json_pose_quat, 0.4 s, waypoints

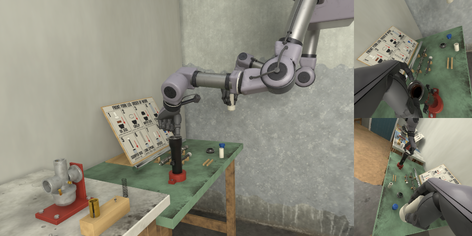R 420 -179 234, -1 2 -100, 50 86 1, 20, tips 15 26 124, 22 61 125, 5 61 124, -12 43 56, -28 40 51. L 493 326 168, -3 0 -100, -71 71 2, 28, tips 15 -16 109, 23 -75 110, 5 -43 71, -11 -40 63, -27 -38 57. Base. Camera 21 1157 415, 47 -86 -18, -88 -47 -6
{"right": {"position": [0.420, -0.179, 0.234], "rotation": [0.007, -0.260, -0.965, -0.009], "gripper": 0.020, "thumb": [0.015, 0.026, 0.124], "index": [0.022, 0.061, 0.125], "middle": [0.005, 0.061, 0.124], "ring": [-0.012, 0.043, 0.056], "little": [-0.028, 0.040, 0.051]}, "left": {"position": [0.493, 0.326, 0.168], "rotation": [0.013, 0.384, -0.923, -0.007], "gripper": 0.028, "thumb": [0.015, -0.016, 0.109], "index": [0.023, -0.075, 0.110], "middle": [0.005, -0.043, 0.071], "ring": [-0.011, -0.040, 0.063], "little": [-0.027, -0.038, 0.057]}, "base": [0.000, 0.000, 0.000]}

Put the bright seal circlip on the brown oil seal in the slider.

{"right": {"position": [0.427, -0.180, 0.234], "rotation": [0.009, -0.260, -0.966, -0.009], "gripper": 0.005, "thumb": [0.017, 0.053, 0.115], "index": [0.021, 0.048, 0.120], "middle": [0.005, 0.049, 0.118], "little": [-0.027, 0.040, 0.051]}, "left": {"position": [0.493, 0.326, 0.173], "gripper": 0.029, "index": [0.023, -0.077, 0.109], "middle": [0.005, -0.043, 0.074], "ring": [-0.011, -0.040, 0.066], "little": [-0.027, -0.037, 0.059]}, "base": [0.000, 0.001, 0.000]}
